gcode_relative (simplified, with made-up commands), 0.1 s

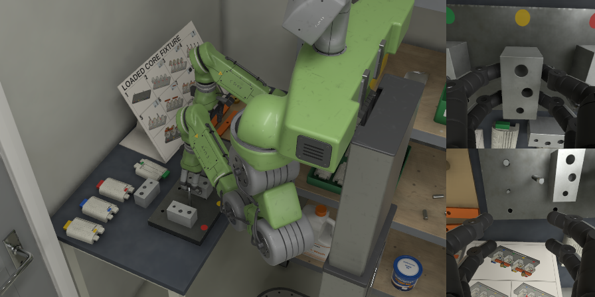R 438 -197 142, 0 0 -100, -1 100 0, 60, tips 18 -38 146, 18 38 147, -18 39 147, -18 -38 147. L 382 -21 73, 0 0 -100, -1 100 0, 33, tips 19 25 146, 18 -25 146, -18 -25 146, -18 25 146. Base. Camera -235 961 1355, 34 -63 -70, -89 -46 -2

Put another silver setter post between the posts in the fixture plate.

T1 G91 G1 X0.0 Y0.0 Z0.0 A0.0 B0.0 C0.0 S60.8
T2 G91 G1 X-0.3 Y0.9 Z-2.3 A0.0 B0.0 C0.0 S19.1
